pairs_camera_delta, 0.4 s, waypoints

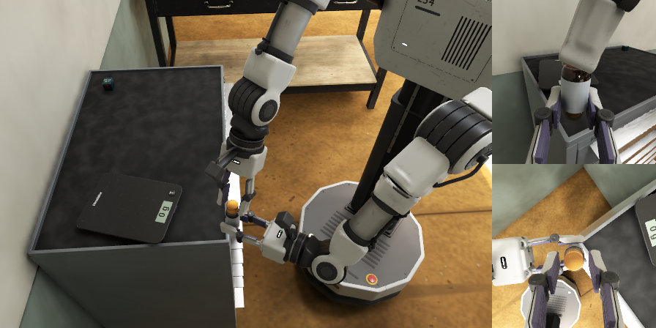R -25 76 729, -18 83 53, -86 -39 33, 36. L -30 122 781, -90 -31 32, 44 -70 56, 27. Camera 780, 0 -63 -78

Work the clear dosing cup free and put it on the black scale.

R: position x=+0 y=+0 z=+0 grip=-14 | L: position x=+0 y=+0 z=+0 rotation rx=+0.0 ry=+0.1 rz=-0.1 grip=-27
